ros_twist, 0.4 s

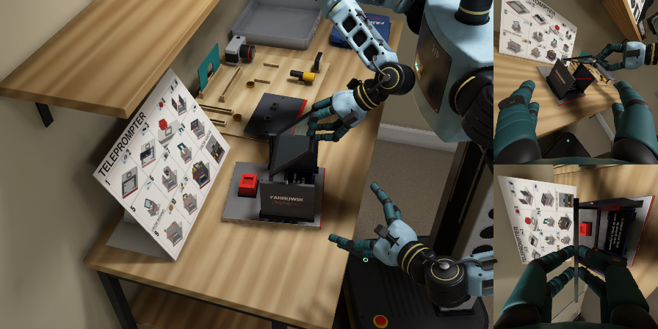R 374 44 243, 72 -14 -68, -66 13 -74, 0, tips 19 -7 130, 19 8 131, -19 8 131, -19 -7 130. L 313 293 214, 48 -85 -20, -68 -51 53, 112, tips 19 66 131, 19 -66 131, -19 -66 131, -19 66 131. Base. Camera 521 958 1024, 1 -72 -69, -100 3 -5

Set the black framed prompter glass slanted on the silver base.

right_twist: {linear: {x: 0.005, y: -0.006, z: -0.004}, angular: {x: 0.12, y: 0.08, z: 0.00}}
right_gripper: {position: 0.000}
right_thumb: {thumb_x: 0.000, thumb_y: 0.000, thumb_z: 0.000}
right_index: {index_x: 0.000, index_y: 0.000, index_z: 0.000}
right_middle: {middle_x: 0.000, middle_y: 0.000, middle_z: 0.000}
right_ring: {ring_x: 0.000, ring_y: 0.000, ring_z: 0.000}
left_twist: {linear: {x: 0.000, y: 0.000, z: 0.000}, angular: {x: 0.00, y: 0.00, z: 0.00}}
left_gripper: {position: 0.112}
left_thumb: {thumb_x: 0.000, thumb_y: 0.000, thumb_z: 0.000}
left_index: {index_x: 0.000, index_y: 0.000, index_z: 0.000}
left_middle: {middle_x: 0.000, middle_y: 0.000, middle_z: 0.000}
left_ring: {ring_x: 0.000, ring_y: 0.000, ring_z: 0.000}
cmd_vel: {linear: {x: 0.000, y: 0.000}, angular: {z: 0.000}}
